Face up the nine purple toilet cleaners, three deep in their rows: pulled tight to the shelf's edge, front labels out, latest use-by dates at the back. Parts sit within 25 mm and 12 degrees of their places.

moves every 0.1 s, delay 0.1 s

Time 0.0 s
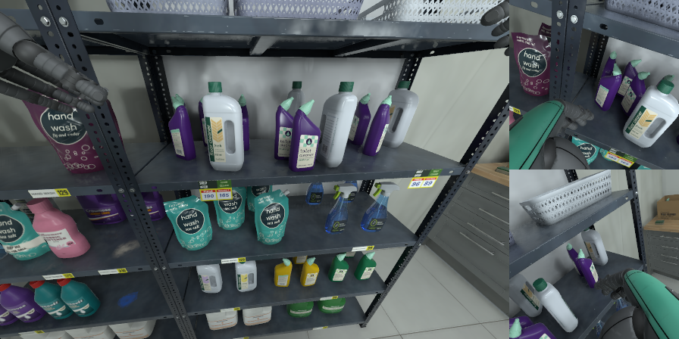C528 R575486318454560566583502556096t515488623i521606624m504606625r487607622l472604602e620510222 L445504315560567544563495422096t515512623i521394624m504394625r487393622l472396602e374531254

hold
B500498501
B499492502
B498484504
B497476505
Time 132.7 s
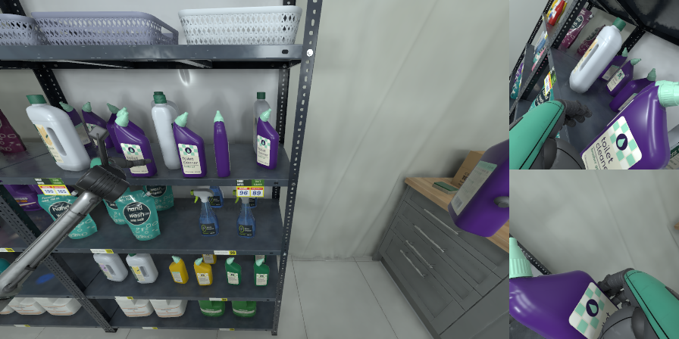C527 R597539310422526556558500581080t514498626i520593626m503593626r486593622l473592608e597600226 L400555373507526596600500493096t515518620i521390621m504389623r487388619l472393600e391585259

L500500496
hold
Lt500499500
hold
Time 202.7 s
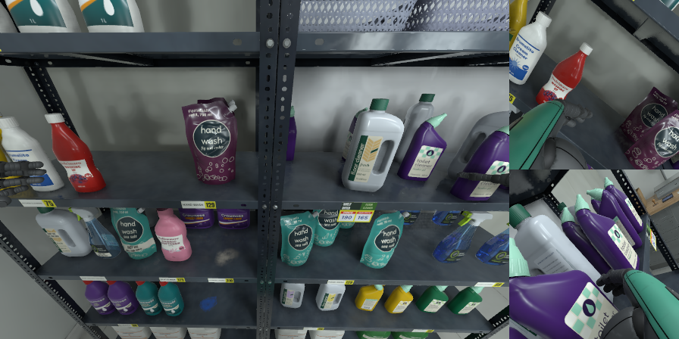C527 R655557352498526596600499502096t515482620i521611621m504611623r488612619l472609599e598597246 L403537312580526554556500417096t515517620i521391623m504388623r487388619l472391599e398598227

hold
R501500500
hold
hold
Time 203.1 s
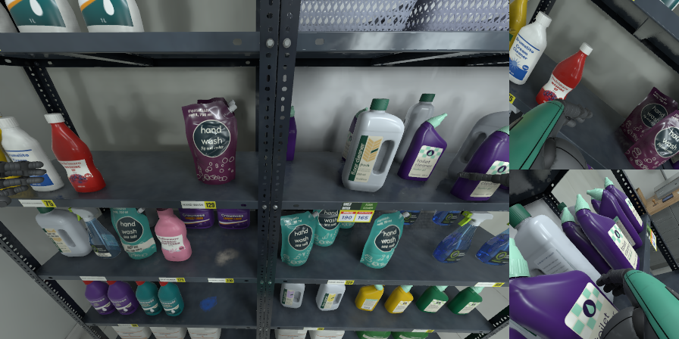C527 R655557352498526596600499502096t515482620i521611621m504611623r488612619l472609599e598597246 L403537312580526554556500417096t515517620i521391623m504388623r487388619l472391599e398598227

hold
R500500501t500506503i500495503m500494502r500495503l500492505
R500500501501500501500t500512504i500490504m500488502r500489503l500488507
R500500502t500513504i500488504m500488502r500488502l500489506
Rt500511502i500489502m500490501r500489501
Rt500505500i500491500m500490500r500489500
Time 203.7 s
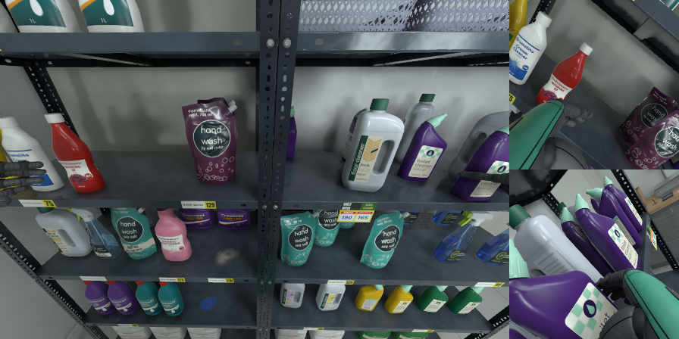C527 R655557352498525597600500502094t515492624i521602625m504601625r488602621l472599605e598597246 L403537312580526554556500417096t515517620i521391623m504388623r487388619l472391599e398598227

R500499500t500496499i500488500m500489500r500488500l500499501
Rt500496499i500500501m500501500r500497500l500497501
Rt500510502i500498502m500501501
Rt501523503i500492502m500498501
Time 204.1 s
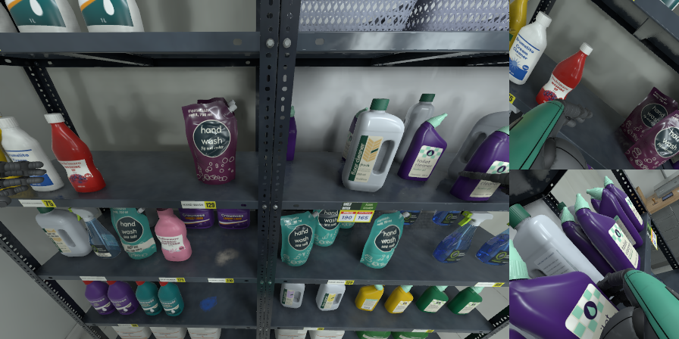C527 R655557352498526597600500502085t515492624i521592626m504592625r488591622l472596606e598597247 L403537312580526554556500417096t515517620i521391623m504388623r487388619l472391599e398598227

Rt501525503i500488501m500495500r500498500
Rt501525503i500482499m500489499r500495500l500499501
Rt501525503l500495502
Rt501525502r500494500
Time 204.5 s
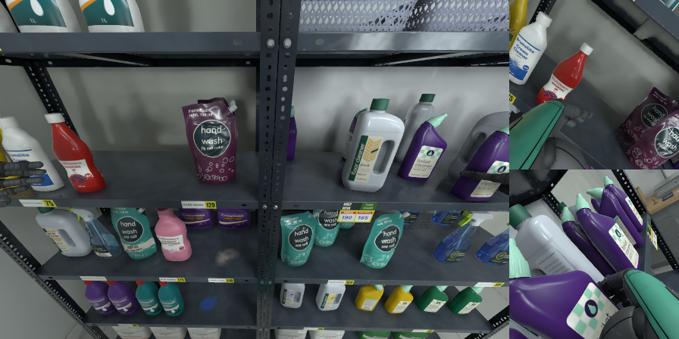C527 R655557352498526597600500502080t515498625i521592627m504593626r487593622l472594607e598597247 L403537312580526554556500417096t515517620i521391623m504388623r487388619l472391599e398598227

Ri499485500
Rt500527502
hold
R501497499
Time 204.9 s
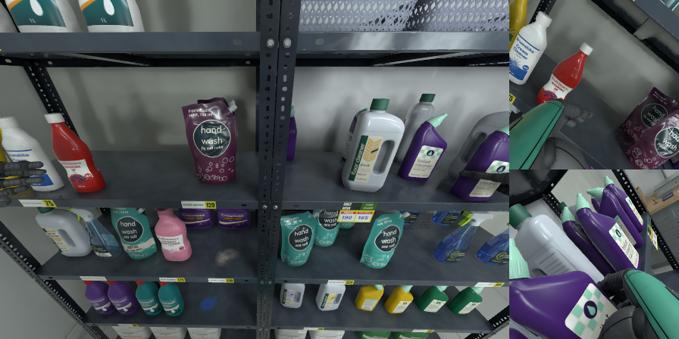C527 R655557352498526597600500502079t515497626i521591626m504592625r487592621l472589609e598597247 L403537312580526554556500417096t515517620i521391623m504388623r487388619l472391599e398598227

R502493498
R508491494
R515490488500501500500
R523492482
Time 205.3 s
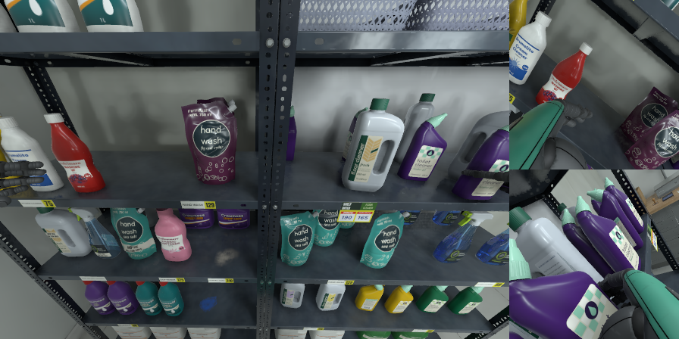C527 R657555351498526597600500502079t514497625i520591626m503592625r487592621l472589609e599596246 L403537312580526554556500417096t515517620i521391623m504388623r487388619l472391599e398598227

R528493478501501500500
R533496477501501500500
R536497477500502500500e512491489
R536498479e513490490
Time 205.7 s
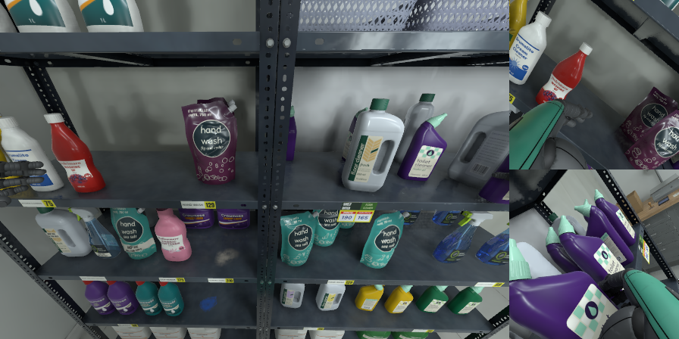C527 R668553343500525597600500500079t514497625i520591626m503592625r487592621l472589609e603594243 L403537312580526554556500417096t515517620i521391623m504388623r487388619l472391599e398598227

R534498482t502525502r501495500e512489493
R533499487500501500500e512488496
R531498491
R526498495
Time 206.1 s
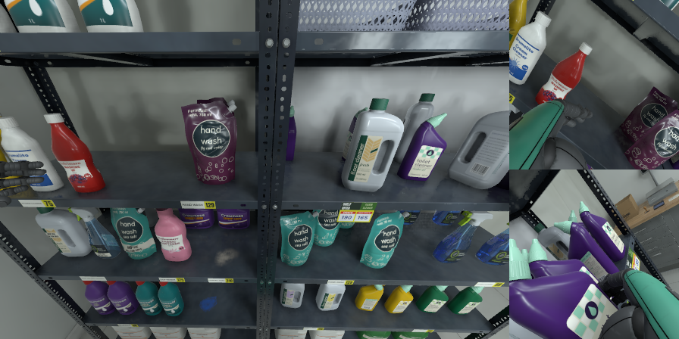C527 R684554336501526597600501499079t514497625i520591626m503592625r487592621l472589609e608589240 L403537312580526554556500417096t515517620i521391623m504388623r487388619l472391599e398598227

R521497498500501500500
R511498499
hold
R499497499
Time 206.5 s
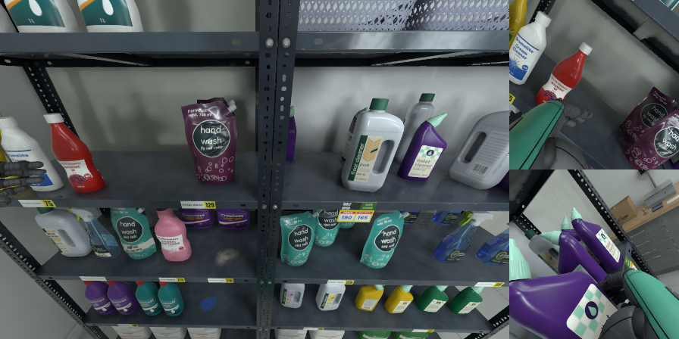C527 R693554335501526597600501498079t514497625i520591626m503592625r487592621l472589609e612585241 L403537312580526554556500417096t515517620i521391623m504388623r487388619l472391599e398598227

hold
R500498500
R505499502
R511498504
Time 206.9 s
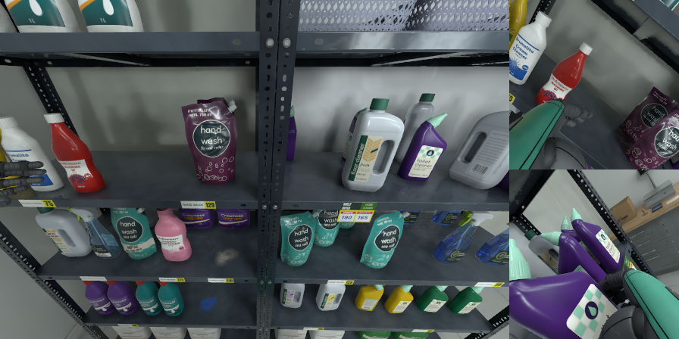C527 R693554335502526597600501498079t514497625i520591626m503592625r487592621l472589609e612584241 L403537312580526554556500417096t515517620i521391623m504388623r487388619l472391599e398598227

R514498505
R513499507
R509499509
R506499511500501499500
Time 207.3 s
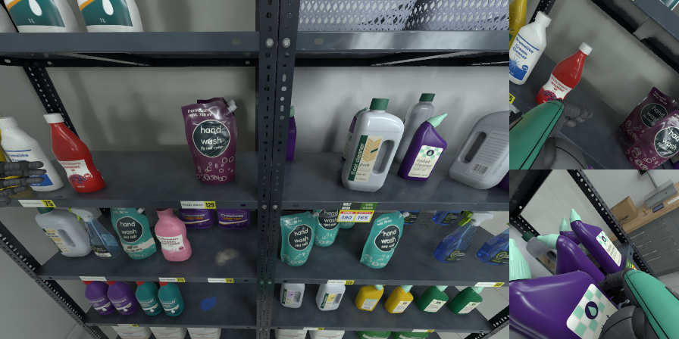C527 R699554338501526597600501498079t514497625i520591626m503592625r487592621l472589609e614580243 L403537312580526554556500417096t515517620i521391623m504388623r487388619l472391599e398598227

R503499513
R500500515t503524502
R499500516
R499501517
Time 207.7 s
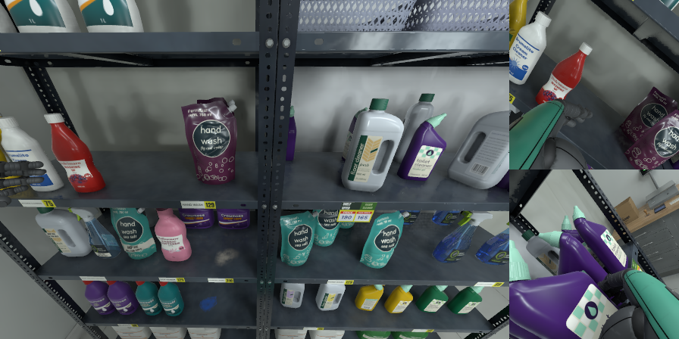C527 R701554343502526596600500498079t513497625i520591626m503592625r487592621l472589609e616577247 L403537312580526554556500417096t515517620i521391623m504388623r487388619l472391599e398598227

R500501518
R500501518
R499501516
R499501513
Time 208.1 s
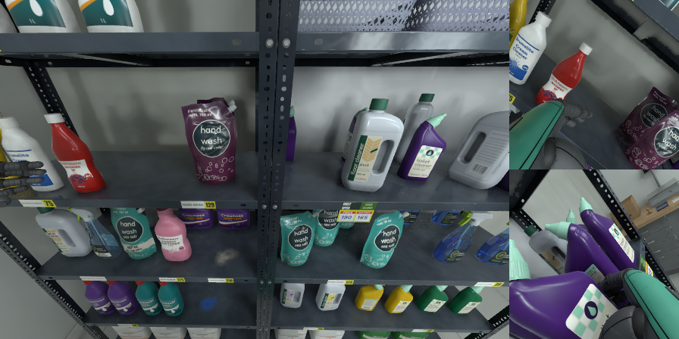C527 R701555350502526596600500498079t514497625i520591626m503592625r487591621l472589609e616574252 L403537312580526554556500417096t515517620i521391623m504388623r487388619l472391599e398598227

R499503508
R499505503
R499504501
hold
